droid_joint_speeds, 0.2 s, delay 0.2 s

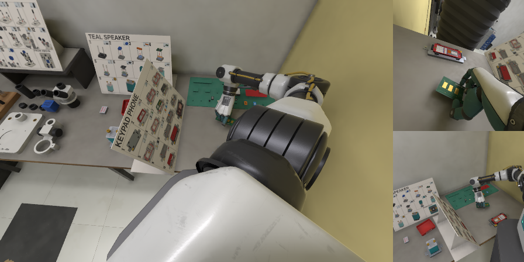R joints -17 66 86 101 -93 -108, 196 -493 25, -18 -2 -98, -21 98 2, 24, tips 16 20 106, 16 74 108, 6 44 70, -10 40 62, -22 39 56. Torso joints 448. Base. Head -50 60. Camera 33 -58 684, 32 -38 -87, -76 -64 0

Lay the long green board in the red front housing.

[-0.10, -0.06, 0.35, -0.27, -0.18, -0.18, 0.77, 0.000, 0.000, 0.000, 0.000, 0.000, 0.000, 0.000, 0.000, 0.000, 0.000, 0.000, 0.000, 0.000, 0.000, 0.000, 0.000, 0.000, 0.000, 0.00, 0.00, 0.00]
